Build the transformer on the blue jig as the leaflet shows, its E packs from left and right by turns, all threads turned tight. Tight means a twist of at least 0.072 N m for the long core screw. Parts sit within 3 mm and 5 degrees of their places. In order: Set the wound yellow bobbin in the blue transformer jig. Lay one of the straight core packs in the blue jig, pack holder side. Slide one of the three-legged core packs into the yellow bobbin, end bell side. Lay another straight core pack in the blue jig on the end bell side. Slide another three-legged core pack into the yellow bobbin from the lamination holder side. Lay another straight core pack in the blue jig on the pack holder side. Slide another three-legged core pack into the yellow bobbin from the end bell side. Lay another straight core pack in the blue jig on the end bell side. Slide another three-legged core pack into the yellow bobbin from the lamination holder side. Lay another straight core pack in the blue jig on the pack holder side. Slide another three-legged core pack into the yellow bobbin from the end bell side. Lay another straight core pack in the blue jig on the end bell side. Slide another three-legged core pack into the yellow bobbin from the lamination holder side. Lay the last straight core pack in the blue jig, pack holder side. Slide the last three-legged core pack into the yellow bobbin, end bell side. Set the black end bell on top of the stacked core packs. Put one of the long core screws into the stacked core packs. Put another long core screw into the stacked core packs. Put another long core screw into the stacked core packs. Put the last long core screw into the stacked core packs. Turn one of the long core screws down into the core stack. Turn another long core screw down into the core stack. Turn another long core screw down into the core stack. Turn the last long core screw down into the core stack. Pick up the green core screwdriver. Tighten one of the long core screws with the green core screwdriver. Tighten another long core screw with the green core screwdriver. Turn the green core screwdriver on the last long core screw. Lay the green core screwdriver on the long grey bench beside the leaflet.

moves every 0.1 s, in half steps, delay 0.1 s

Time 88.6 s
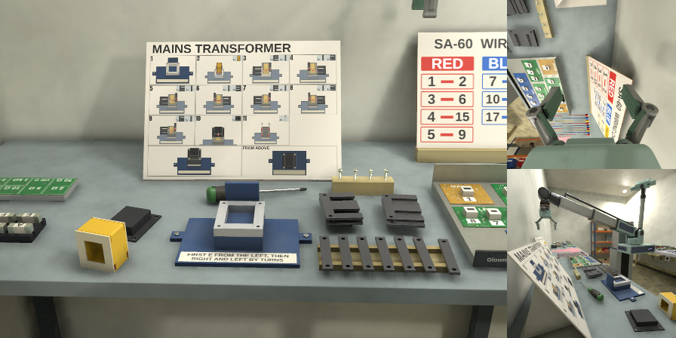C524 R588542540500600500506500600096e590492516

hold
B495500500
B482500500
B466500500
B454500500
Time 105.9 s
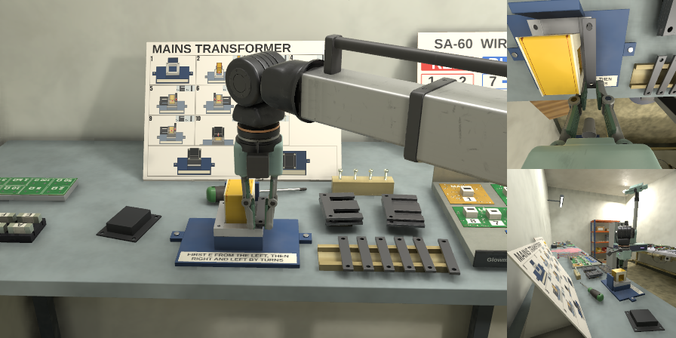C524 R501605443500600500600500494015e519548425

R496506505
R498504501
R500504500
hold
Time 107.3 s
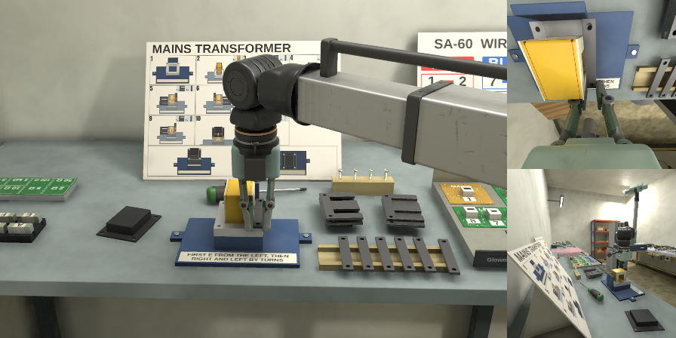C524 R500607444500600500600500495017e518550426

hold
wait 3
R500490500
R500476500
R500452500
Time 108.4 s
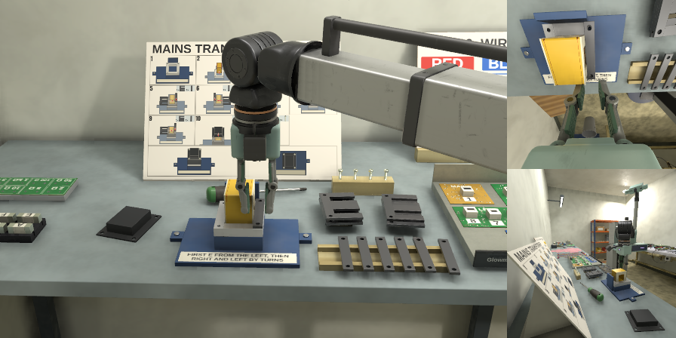C524 R501595444500600500600500492035e519539426

R547466536500554500500
R565486549500576500500
R582500558500594500500
R593516565500606500500
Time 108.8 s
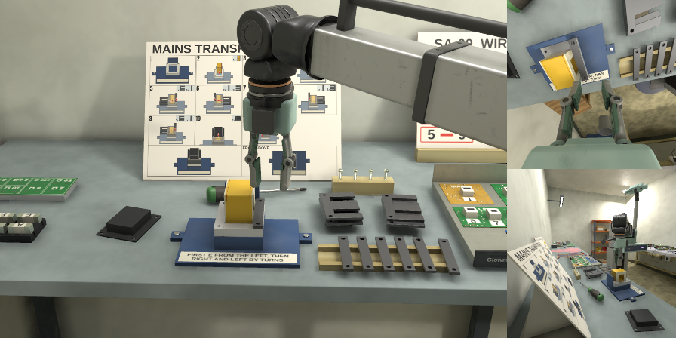C524 R507590449500600500594500467035e524535430

R598534570500612500500
R597556572500612500500
R593572570500610500500
R584578561500598500500
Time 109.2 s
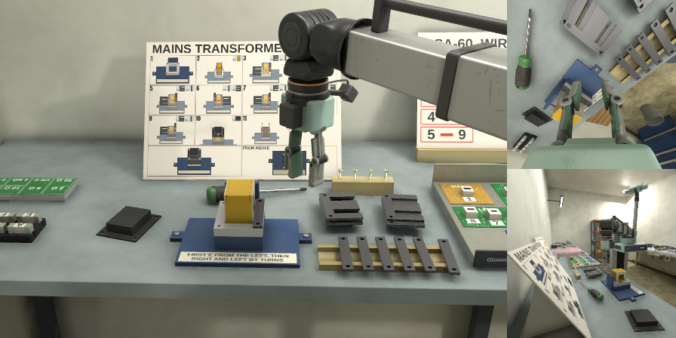C524 R525596461500600500551500414035e541542443

R572574552502584499500
R552558537502562499500
R537540525502542499500
R518522513500522500500
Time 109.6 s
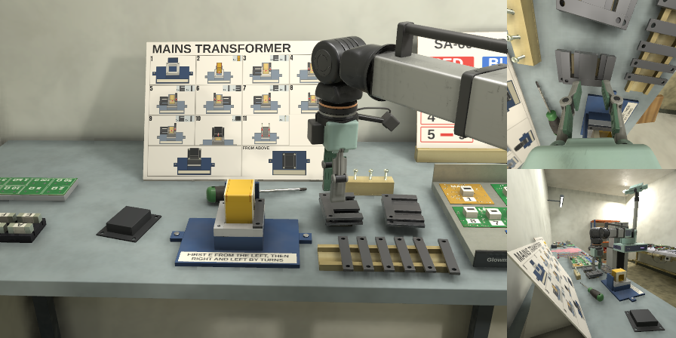C524 R536607470500600500508500400035e550551449

R508510507500510500500
hold
hold
hold
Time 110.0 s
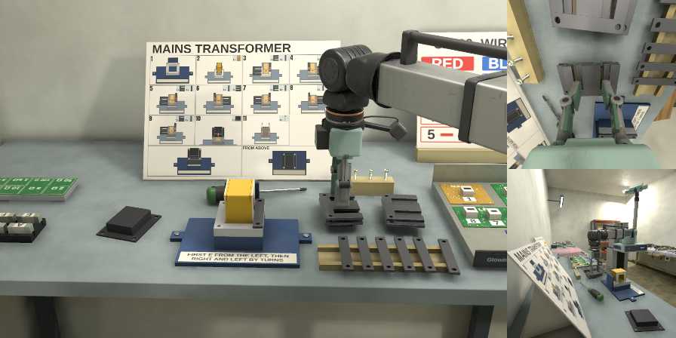C524 R538609471500600500501500400035e551552450

R499506498
R499512498
R499516498
R500518500
hold
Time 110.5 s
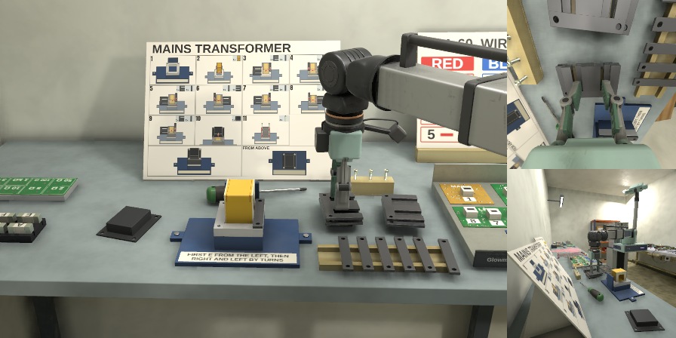C524 R538611471500600500501500400035e551554449

hold
hold
R502500499500500500465
hold
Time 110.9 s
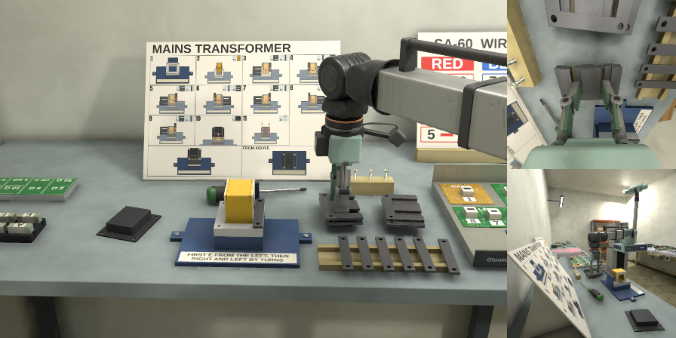C524 R538612471500600500501500400035e551554449

hold
R500500500
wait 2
R497492499
R492482498
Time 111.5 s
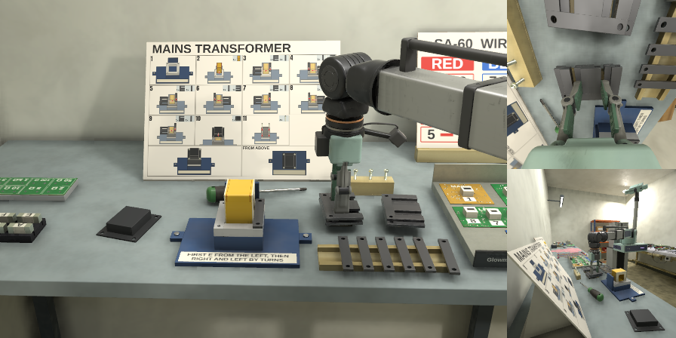C524 R538612471500600500501500400031e551554449

R477460495
R458442491500502500500
R430420484
R403410478500504500500
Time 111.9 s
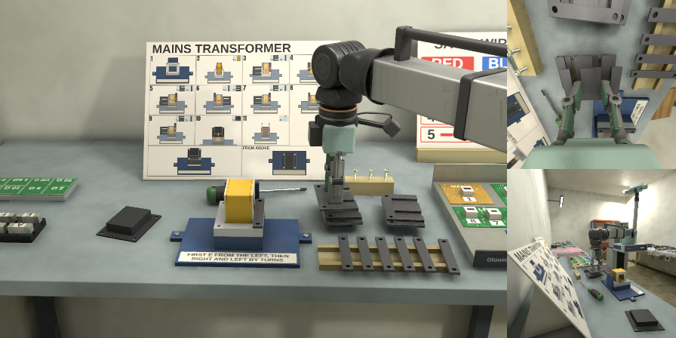C524 R532604469500600500500500400031e546547448

R380410472500504500500
R362418469500504500500
R352436467500506500500
R348456465
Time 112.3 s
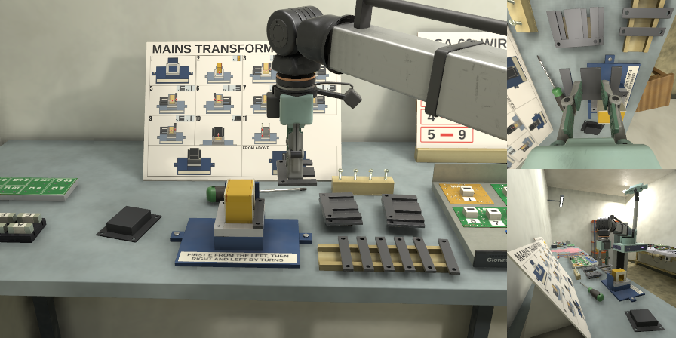C524 R511590465500600500498500400031e526535445

R351476465500506500500
R356490467
R374504471498504501500
R396520477498504501500
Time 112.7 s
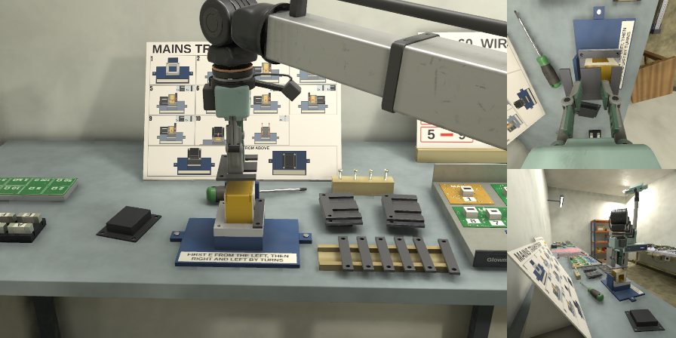C524 R487588459501600500495500400031e504533441

R424542482
R450562488
R473574492
R489578497
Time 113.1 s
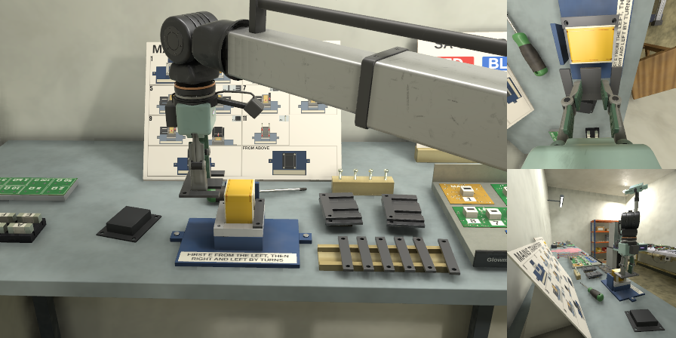C524 R477595457500600500494500400031e496538440

R497564499
R500546500
R500524500
hold
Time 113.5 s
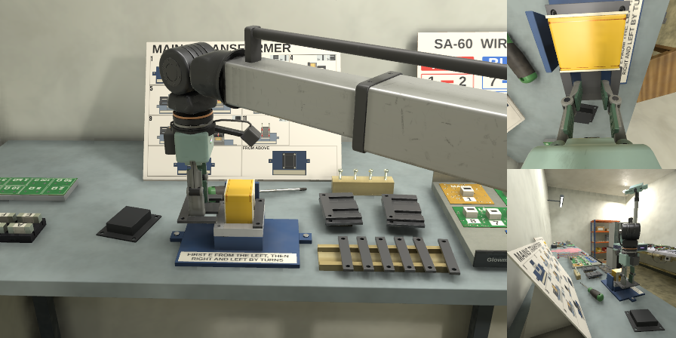C524 R476606457500600499494499400031e494549440

hold
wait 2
R504500500
R511500499
R518500499
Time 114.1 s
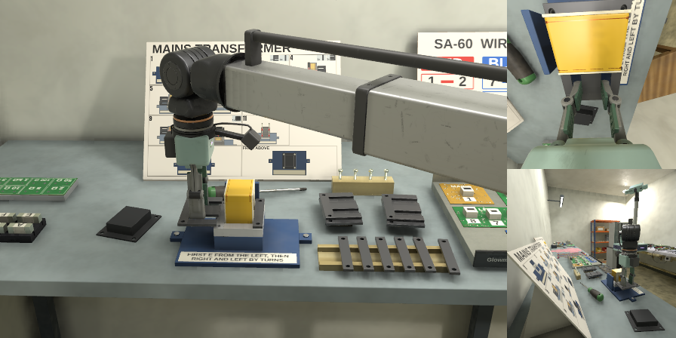C524 R476606457500600500494500400031e495549440

R522500499
R525500500
R527500499
R526500497
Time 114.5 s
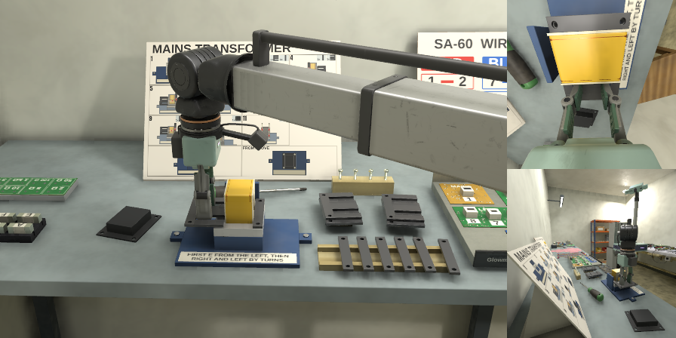C524 R479606457500600500494500400031e498549440

R523500496
R517500498
hold
R504500500
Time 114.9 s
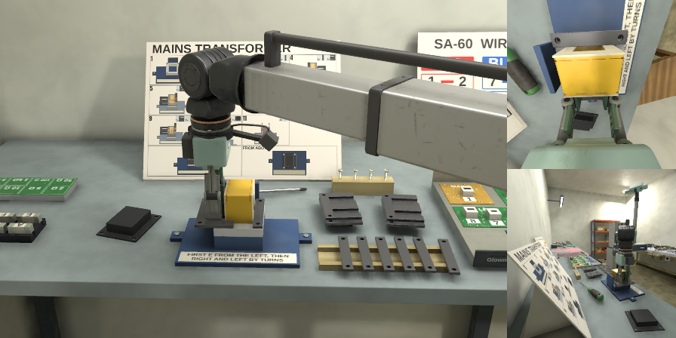C524 R483606456500600500494500400031e501549439

hold
hold
R500500500500500500510
R500500500500500500503
hold
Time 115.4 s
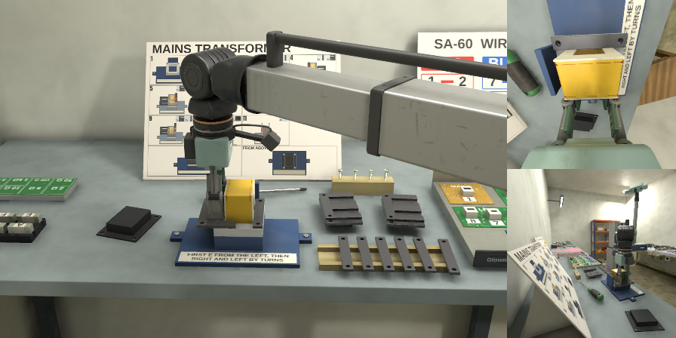C524 R484607456500600500494500400032e502549439

hold
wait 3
R500488500
R498474501
R487470501
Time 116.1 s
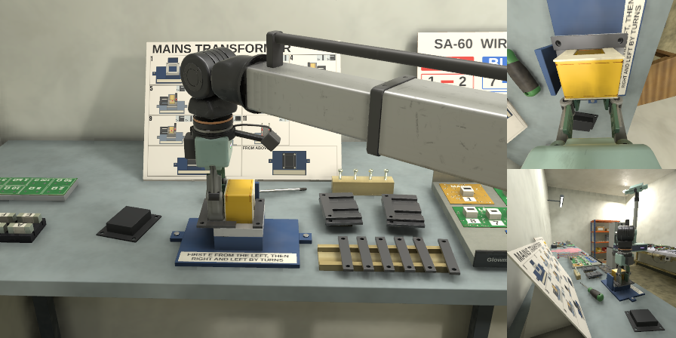C524 R484606456500600500494500400034e502548439

R471474502
R447488504
R434500504
R442516502
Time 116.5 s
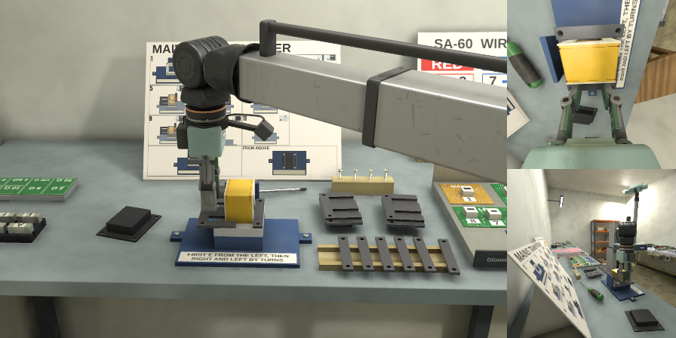C524 R480602456500600500494500400034e498546440

R462528502
R491526500
R509518500
R524510498
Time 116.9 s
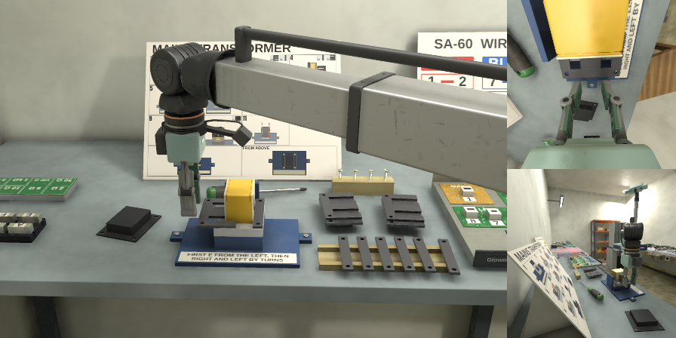C524 R473606457500600500494500400034e492549440

R533504498
R536502499
R533500498
R524500498
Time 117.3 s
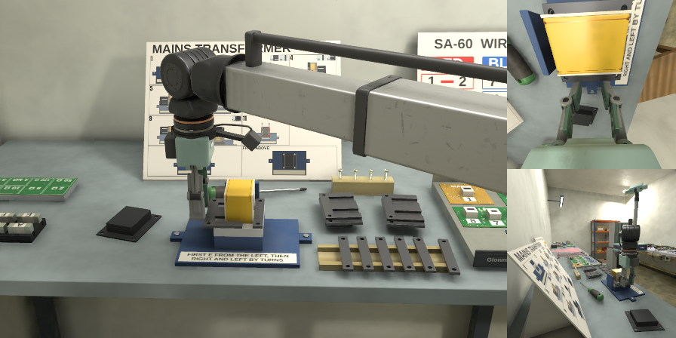C524 R478606456500600500494500400034e497549440

R518500499
hold
hold
hold
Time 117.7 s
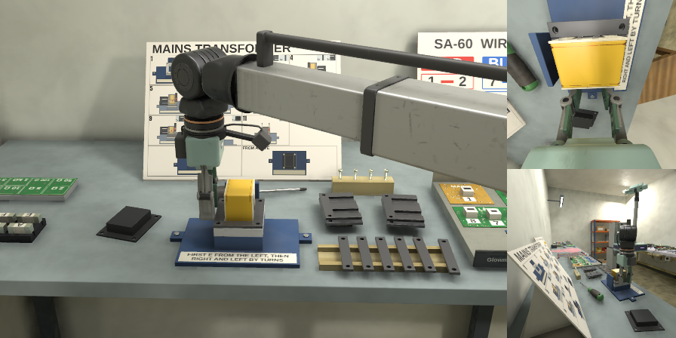C524 R480606456500600500494500400034e499549439

hold
R497480499
R497454499500500500490
R502420492500494500487
R511400483500486500500
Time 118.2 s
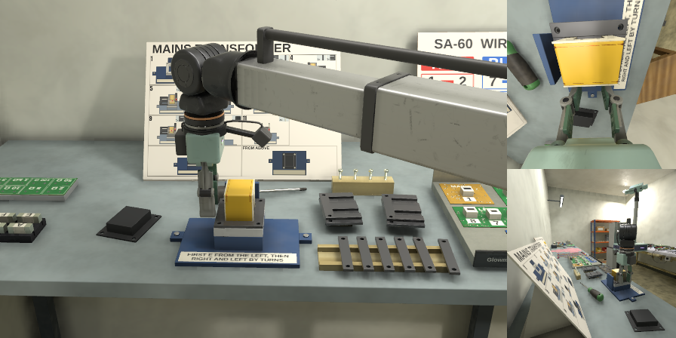C524 R480604456500600500494500400034e498547439

R525410466500472500500
R541436450500458500500
R564470433500438500500
R582494421500422500500
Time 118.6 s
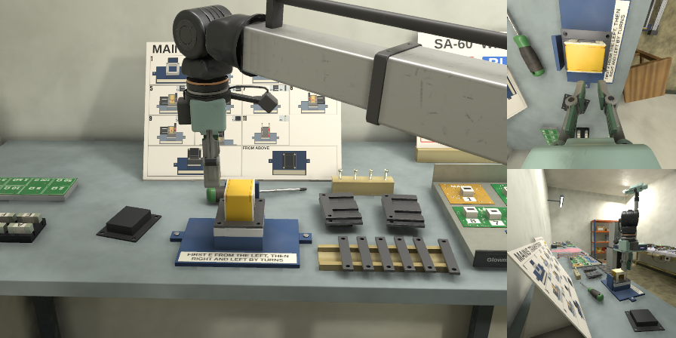C524 R485589451500600500511500401021e504533432

R600518416500408500500
R610536417500400500500
R621556425500396500500
R626570435500396500500
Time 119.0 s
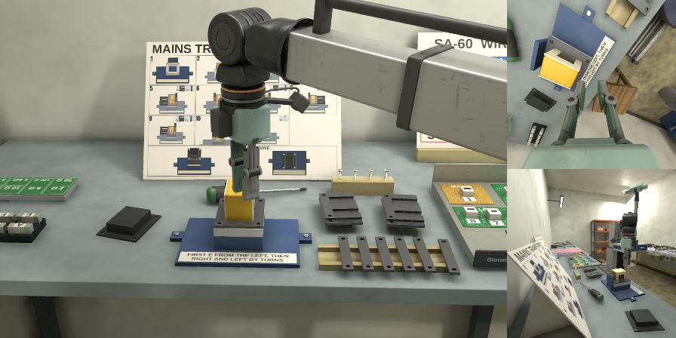C524 R498591439500600500553500415021e517536422

R629580448500398500500
R628584459499404498500
R614576471500416500500
R597564481500430500500
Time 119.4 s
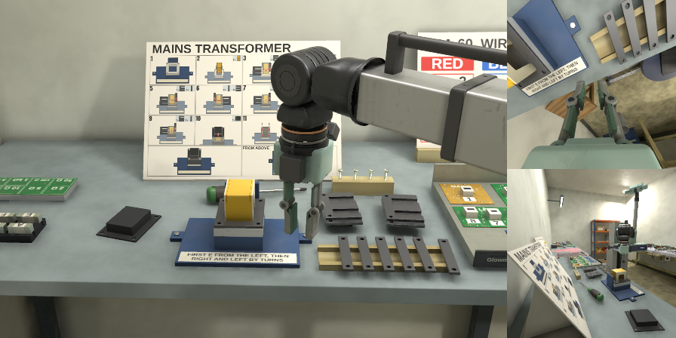C524 R520603429500600500591500458021e537547411

R571546488500450500500
R547530495500466500500
R526518497
R511508499501492497500
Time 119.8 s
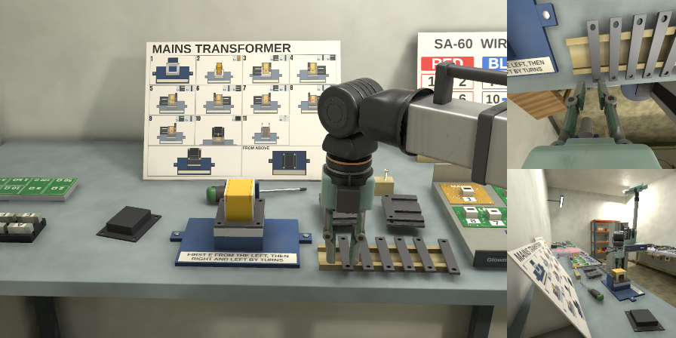C524 R534612427499600500600501492021e551555408

R504502500
hold
R500500500500500500500
hold
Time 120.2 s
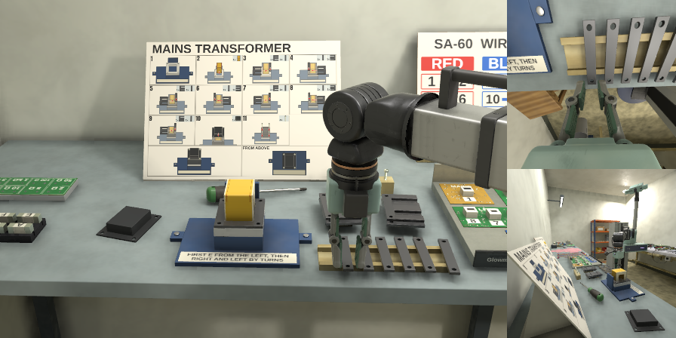C524 R535613426500600500600500494021e551555408

R500504500
R500510500
R500514500
R500518500
R500516500
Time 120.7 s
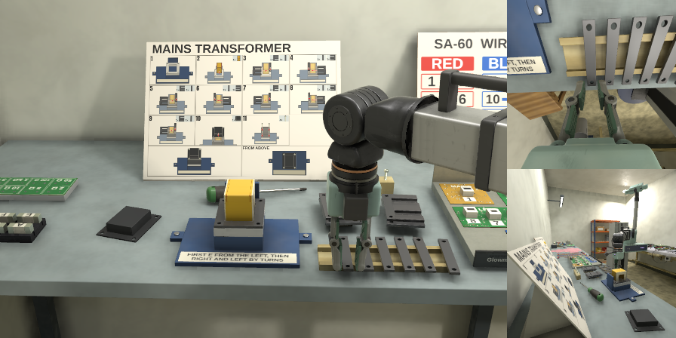C524 R535615426500600500600500494021e551556408

hold
hold
hold
R500500500500500500478
hold
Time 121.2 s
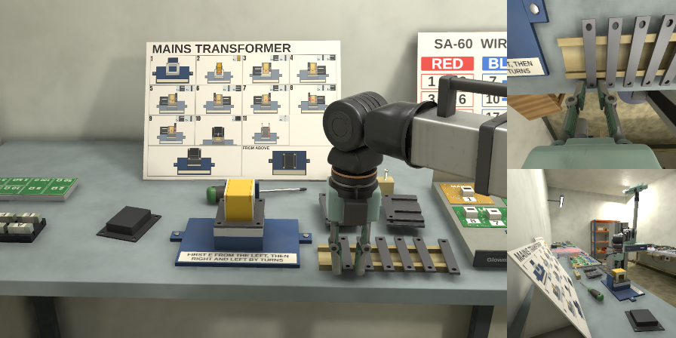C524 R535616426500600500600500494021e551558408

hold
hold
hold
hold
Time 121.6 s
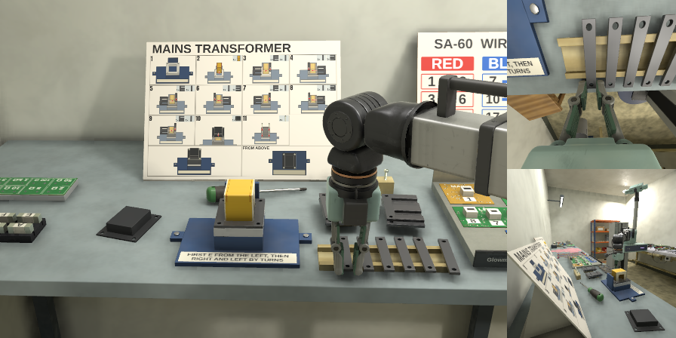C524 R535616426500600500600500494015e551558408

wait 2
R490488503
R479474507
R458450514
R435426522
R410404531
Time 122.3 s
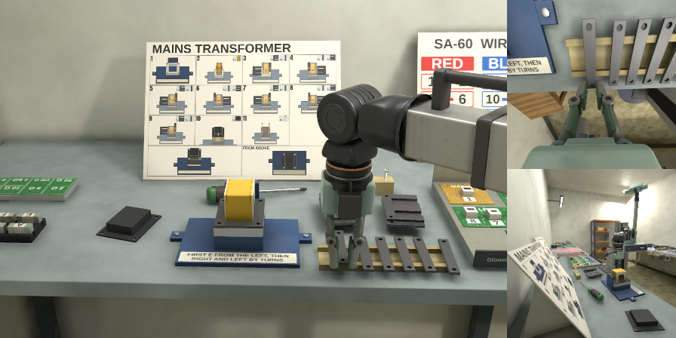C524 R530611428500600500600500494015e546552410

R389394538
R375402543
R367420545
R367446545
